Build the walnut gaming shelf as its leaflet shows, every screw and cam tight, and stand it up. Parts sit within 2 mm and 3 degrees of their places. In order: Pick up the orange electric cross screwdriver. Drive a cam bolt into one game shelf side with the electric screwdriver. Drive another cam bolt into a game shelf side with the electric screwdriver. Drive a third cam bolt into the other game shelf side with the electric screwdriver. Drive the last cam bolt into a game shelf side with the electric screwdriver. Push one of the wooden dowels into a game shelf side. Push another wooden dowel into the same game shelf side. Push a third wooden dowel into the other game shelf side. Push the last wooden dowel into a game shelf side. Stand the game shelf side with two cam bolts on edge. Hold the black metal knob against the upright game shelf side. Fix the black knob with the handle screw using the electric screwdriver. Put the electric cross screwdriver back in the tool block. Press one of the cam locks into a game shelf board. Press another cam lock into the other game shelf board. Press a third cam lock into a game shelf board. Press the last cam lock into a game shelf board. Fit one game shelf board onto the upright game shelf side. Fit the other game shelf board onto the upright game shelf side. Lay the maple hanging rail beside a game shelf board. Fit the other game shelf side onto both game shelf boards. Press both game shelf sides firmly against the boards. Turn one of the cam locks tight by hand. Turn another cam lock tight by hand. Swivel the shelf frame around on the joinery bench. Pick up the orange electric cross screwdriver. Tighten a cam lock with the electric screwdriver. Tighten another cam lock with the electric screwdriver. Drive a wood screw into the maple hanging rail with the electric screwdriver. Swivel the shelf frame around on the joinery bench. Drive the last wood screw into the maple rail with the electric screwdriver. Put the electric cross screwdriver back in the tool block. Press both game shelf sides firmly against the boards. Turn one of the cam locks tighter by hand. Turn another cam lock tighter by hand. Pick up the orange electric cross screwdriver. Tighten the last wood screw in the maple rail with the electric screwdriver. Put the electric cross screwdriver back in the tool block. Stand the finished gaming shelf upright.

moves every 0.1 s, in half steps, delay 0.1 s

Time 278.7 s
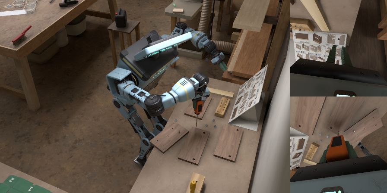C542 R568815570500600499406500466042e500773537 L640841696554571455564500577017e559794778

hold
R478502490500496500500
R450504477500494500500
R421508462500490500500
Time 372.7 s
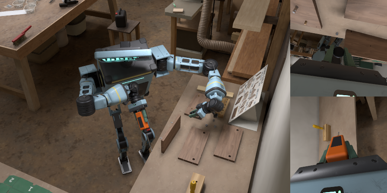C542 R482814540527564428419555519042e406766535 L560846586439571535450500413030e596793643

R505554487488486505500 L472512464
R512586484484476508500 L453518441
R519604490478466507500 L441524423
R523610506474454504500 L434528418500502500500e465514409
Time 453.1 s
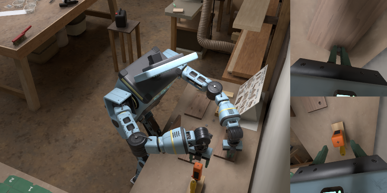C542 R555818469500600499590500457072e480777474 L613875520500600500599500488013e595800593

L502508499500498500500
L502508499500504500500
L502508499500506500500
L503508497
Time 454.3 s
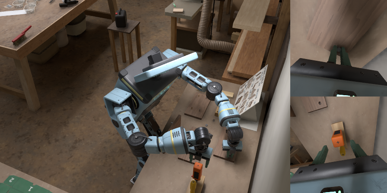C542 R555818469500600499590500457072e480777474 L613875519500600500599500488013e595801592

hold
L500500500500500500510
L500500500500500500509
hold
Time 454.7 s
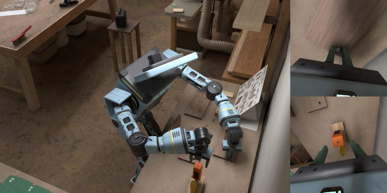C542 R555818469500600499590500457072e480777474 L613875519500600500599500489023e595801592

hold
hold
L500496500
L500490502
L501486502
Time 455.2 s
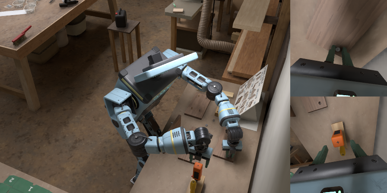C542 R555817469500600499590500457072e480777474 L613874519500600500599500489022e596800593

L504486501
L502490500
L500496500500498500500
hold
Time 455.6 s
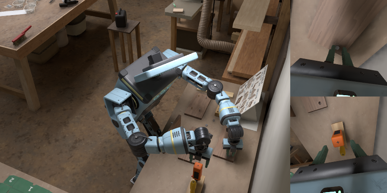C542 R555817469500600499590500457072e480777474 L613871520500600500599500489022e596799593

hold
L500500500500500500478
hold
hold
hold
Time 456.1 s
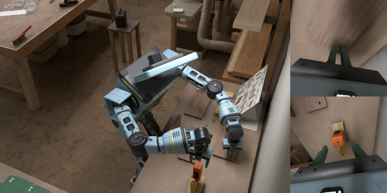C542 R555818469500600499590500457072e480777474 L613871519500600500599500490008e596799593

L500502500
L500504500
L500508500
L500514500
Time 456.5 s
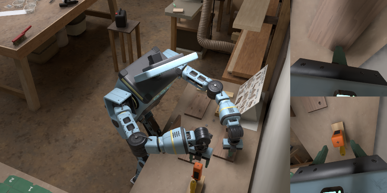C542 R555818469500600499590500457072e480777474 L613872519500600500599500490000e596799593

L500518500
L500518500
L500518500
L500516500
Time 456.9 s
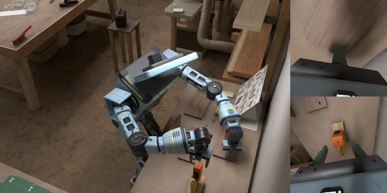C542 R555817469500600499590500457072e480777474 L613875520500600500599500490000e595801593

L500518500
hold
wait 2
L500508500
L500492502
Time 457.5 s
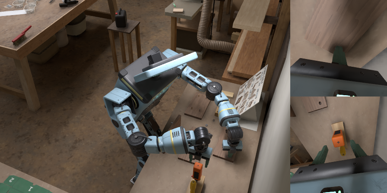C542 R555817469500600499590500457072e480778474 L613875519500600500599500490000e595801592

L499464506
L499440514498500500530
L492454541500498500500e543458552
L487484569500496500500
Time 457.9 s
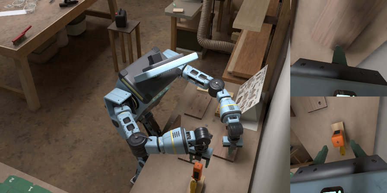C542 R555817469500600499590500457072e480777474 L612866524500600500600499490000e601794599

L486502591500494502500
L484506607500492502500
L481508617501490502500e544484606
L478510620502490500500
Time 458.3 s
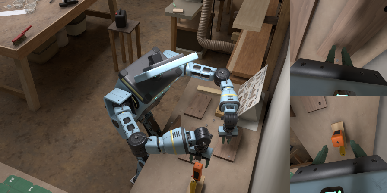C542 R555818469500600499590500457072e480778474 L610866543500600499600500495028e611792615

L478510620502492500500
L480512621501492502500
L481512619500492502500
L480512621500492500500e501498612
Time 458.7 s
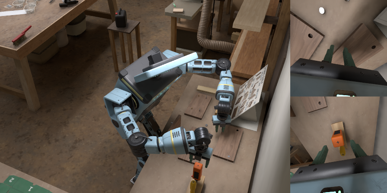C542 R555818469500600499590500457072e480777474 L605868569500600499600500501030e617790640

L479510616502492500500e494494608
L481508609502492500500e487500604
L484508589501492502500e483506584
L489506561e486502558
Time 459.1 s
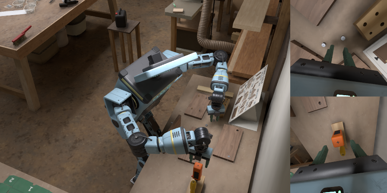C542 R555818469500600499590500457072e480778474 L601870594500600499600500507030e616790664

L494504533502498500500
hold
hold
L500500500500500500500
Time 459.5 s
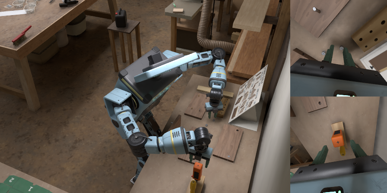C542 R555818469500600499590500457072e480778474 L600871600500600500600500509030e614790672

hold
L500500500
hold
L505504497
L514510495
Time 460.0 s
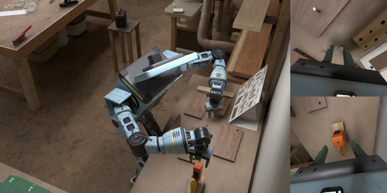C542 R555818469500600499590500457072e480778474 L600870600500600500600500509030e614790672

L516518492
L515526491
L512526495
L506520500
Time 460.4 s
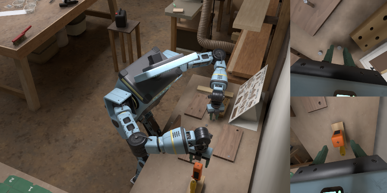C542 R555818469500600499590500457072e480778474 L603875598500600500600500509030e614792670

L500514500
hold
L500500500
L500498500500500500470
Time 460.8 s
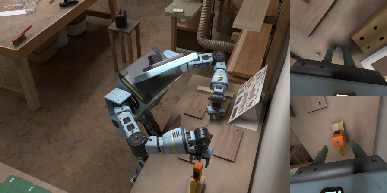C542 R555818469500600499590500457072e480778474 L604877598500600500600500509030e614793669

L500500500
L500500500
hold
hold
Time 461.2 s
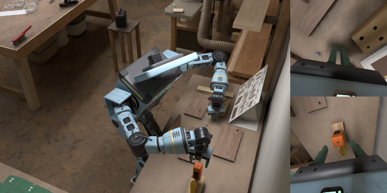C542 R555818469500600499590500457072e480778474 L604877598500600500600500509013e614793670

hold
L500486500
L500470500
L495460495500492500500
L491460485500478500500
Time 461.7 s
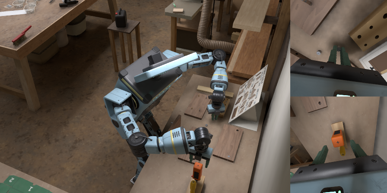C542 R555818469500600499590500457072e480778474 L604873598500600500600500510013e614792670

L483472469500458500500e508486469
L474490456500438500500e512496453
L471500452500430500500e512502445
L471500450500428502500e510504445
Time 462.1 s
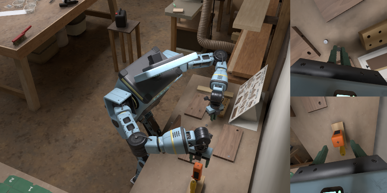C542 R555818469500600499590500457072e480777474 L598868590500600500586500551013e616790661

L469498449498426501500e506506442
L471500450500426500500e506504444
L471500450500428500500
L471500450498428501500
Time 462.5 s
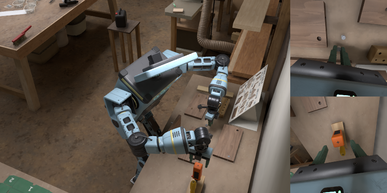C542 R555818469500600499590500457072e480777474 L592868578500600500546500589013e617791648

L473500452498430500500
L474500456500434500500
L479500468500450500500e497502462
L489498479498468500500
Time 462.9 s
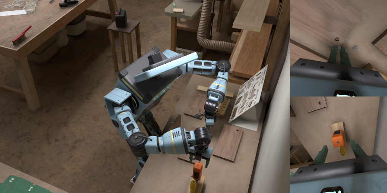C542 R555818469500600499590500457072e480777474 L586868570500600500504500600013e617793640

L496498491
L499500498500496502500
hold
hold
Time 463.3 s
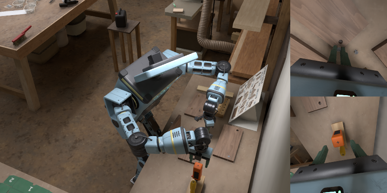C542 R555818469500600499590500457072e480777474 L585868568500600499494501600013e616793637

hold
L493506502
L487512503500502498500
L483518502500504498500
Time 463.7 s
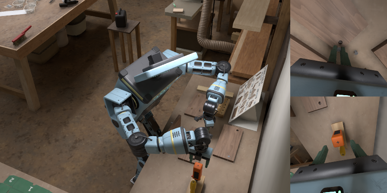C542 R555818469500600499590500457072e480777474 L584869568500600499495501600013e616794636

L481520501500504500500
L487518503
L496512501
L500508500
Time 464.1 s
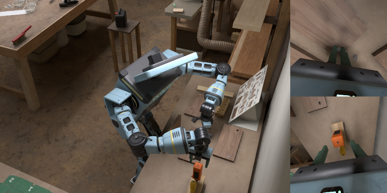C542 R555818469500600499590500457072e480777474 L581873569500600499497501600013e616796635

L502506500
hold
hold
L500500500500500500500
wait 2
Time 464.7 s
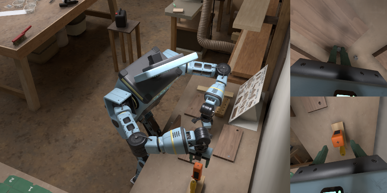C542 R555818469500600499590500457072e480777474 L582873569500600500497500600013e616796635

L500500500500500500510
hold
hold
hold
L500494500
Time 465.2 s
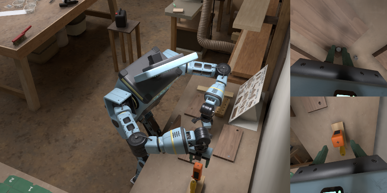C542 R555818469500600499590500457072e480777474 L581873569500600500497500600023e616796635

L498484500
L498482500
L500490500
L500496500
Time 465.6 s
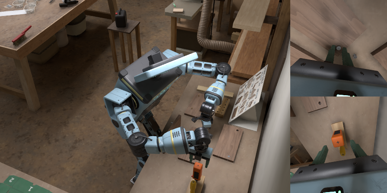C542 R555818469500600499590500457072e480777474 L581871569500600500497500600023e616795635

hold
L500500500500500500477
hold
hold
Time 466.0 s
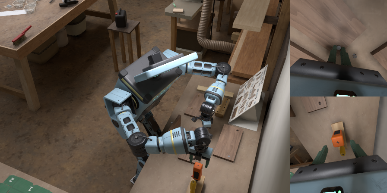C542 R555818469500600499590500457072e480777474 L581871569500600500497500600000e616795635

hold
hold
L500504500
L500508500
L500512500
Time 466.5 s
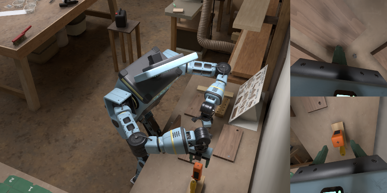C542 R555818469500600499590500457072e480777474 L581871569500600500497500600000e616796635

L500516500
L500518500
L500518500
L500514500e499502496
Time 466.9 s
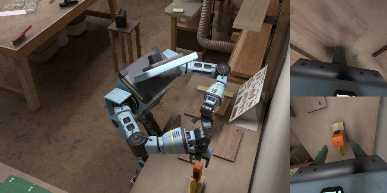C542 R555817469500600499590500457072e480777474 L581874569500600500497500600000e616797635

L500516500e499502496
hold
hold
hold
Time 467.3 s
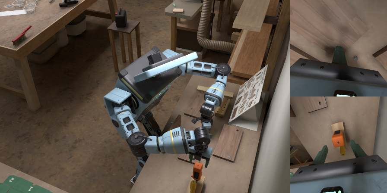C542 R555818469500600499590500457072e480777474 L581874569500600500497500600000e616796635

hold
L500504500
L500488500
L500460502500506500500
L500438506500514500530
L504458517500536500500e503468519
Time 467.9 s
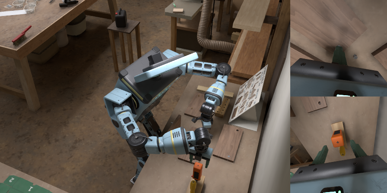C542 R555818469500600499590500457072e480777474 L581868569500600500500500600000e616793636

L507490529500558500500
L508506535500570500500
L510508535500572500500
L508510535500574498500
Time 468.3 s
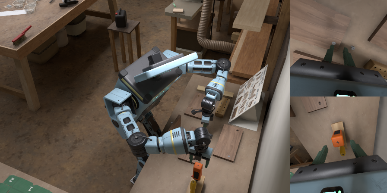C542 R555818469500600499590500457072e480778474 L583866575500600500543500590030e617791644

L508512535500574498500e501494531
L508512533502574500500e501492531
L510510533502574500500e500494533
L508510535500572500500e497498530
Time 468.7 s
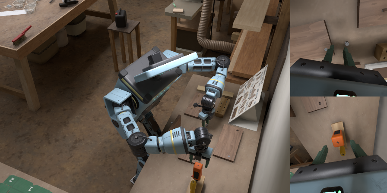C542 R555817469500600499590500457072e480777474 L585868582500600500580500559030e617790649

L506510532500566500500e498498533
L506508524500550500500
L505504514500532500500
L503500505500516500500
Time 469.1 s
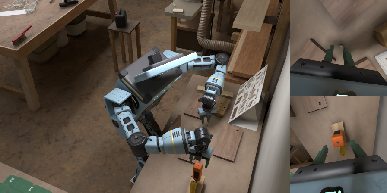C542 R555818469500600499590500457072e480778474 L586870589500600500599500516030e617790656

L500502502
hold
hold
hold
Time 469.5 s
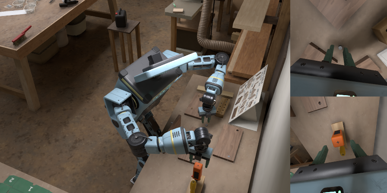C542 R555818469500600499590500457072e480778474 L587870589500600500600500509030e617790657

L505508495
L510518492
L510526492
L510528494500500498500
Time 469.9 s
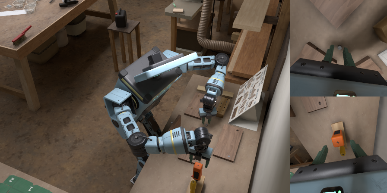C542 R555818469500600499590500457072e480778474 L588873588500600500600500509030e617792655

L505522497
L502514499
L500508500
hold
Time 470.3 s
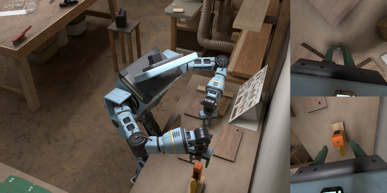C542 R555818469500600499590500457072e480778474 L589877588500600500600500509030e617793654

hold
L500500500500500500470
hold
hold
hold
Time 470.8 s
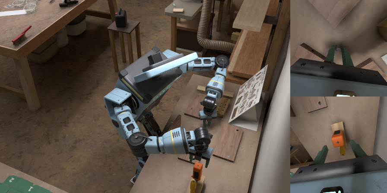C542 R555818469500600499590500457072e480778474 L589877588500600500600500509016e617794654

hold
hold
L500488500
L498474500
L497458495500498500500
